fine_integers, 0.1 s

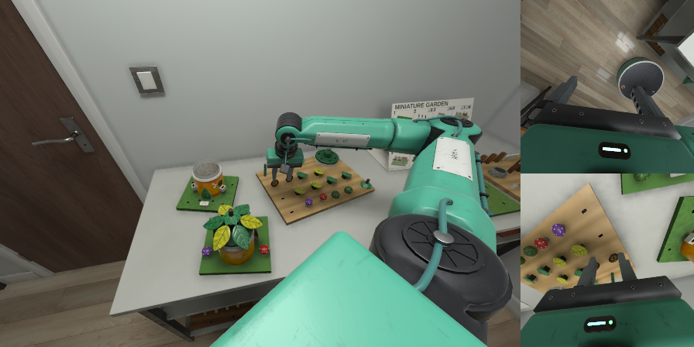R 467 -419 129, 12 -7 -99, 58 82 1, 40. L 359 502 314, 0 0 -100, 0 -100 0, 110. Base. Head -38 42. Camera 119 -51 600, 58 -46 -67, -61 -79 0
46671,-41938,12949,9111,28674,-518,4046,35878,50210,31399,31393,2,-29,11000,0,0,0,-6620,7355

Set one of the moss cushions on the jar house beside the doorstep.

43100,-46949,11541,8861,29221,-401,4046,35876,50211,31398,31399,2,-39,11000,1,-2,-2,-6617,7355
